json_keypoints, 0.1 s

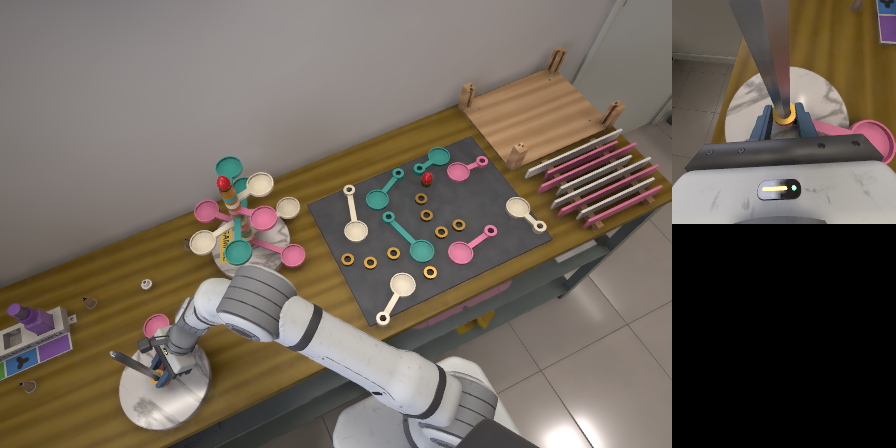R 437 539 68, -14 69 -71, 98 21 1, 31. Base. Camera 33 199 1193, 46 -17 -87, -42 -91 -5
{"arm": {"points": [453.7, 455.4, 153.2, 411.6, 533.4, 68.3, 461.8, 543.9, 68.6]}, "base": [0.0, 0.0, 0.000]}

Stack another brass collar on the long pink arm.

{"arm": {"points": [453.9, 455.5, 149.3, 413.8, 533.8, 64.4, 460.1, 543.6, 64.7]}}
